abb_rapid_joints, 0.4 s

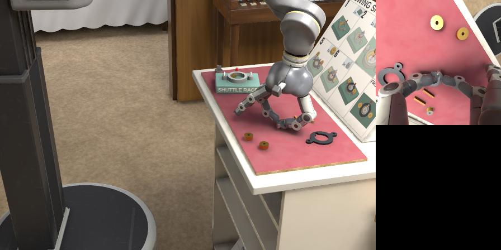R joints -4 84 -54 68 -92 -77 3, 652 -250 27, -9 6 -99, -81 58 11, 16, tips 0 -22 157, 30 111 167, 0 17 160, -30 111 167. Torso joints 905. Base. Camera 386 -1414 717, 2 86 -51, 100 -2 -1
MoveAbsJ [-4.4,83.9,-53.6,67.9,-92.4,-77.1,2.9], vmax, fine, tool0;
g_MoveTo 16.4;
Set_thumb [0.0,-22.4,157.4];
Set_index [30.3,110.6,167.3];
Set_middle [0.0,17.3,159.9];
Set_ring [-30.3,110.6,167.3];
Set_torso [904.8];
Set_base [0.0,0.0,0.0];

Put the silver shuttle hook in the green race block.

MoveAbsJ [-4.7,82.9,-53.9,68.5,-92.7,-77.6,3.0], vmax, fine, tool0;
g_MoveTo 1.0;
Set_thumb [0.0,-16.7,155.6];
Set_index [30.3,101.0,173.1];
Set_middle [0.0,7.8,155.8];
Set_ring [-30.3,101.0,173.0];
Set_base [0.2,0.0,0.0];
